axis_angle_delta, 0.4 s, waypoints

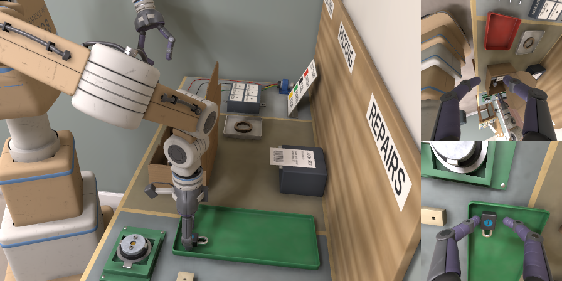R 345 -369 822, 0 0 -100, 30 95 0, 41, tips 0 -29 146, 0 29 147. L 379 191 1010, 14 -51 -85, 92 -24 30, 40, tips 0 29 146, 0 -28 146. Base. Camera 226 -957 1463, 22 80 -55, 96 -26 1

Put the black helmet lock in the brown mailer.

right position: 0.0 -0.1 0.0; rotation: -0.37 0.09 0.92 0.1; gripper: 2.9; thumb: 0.0 0.7 0.0; index: 0.0 -0.7 0.0
left position: 0.0 0.1 -0.1; rotation: -0.03 -0.09 1.00 0.5; gripper: 4.1; thumb: 0.0 0.0 0.0; index: 0.0 0.0 0.0
base: 0.0 0.0 0.0
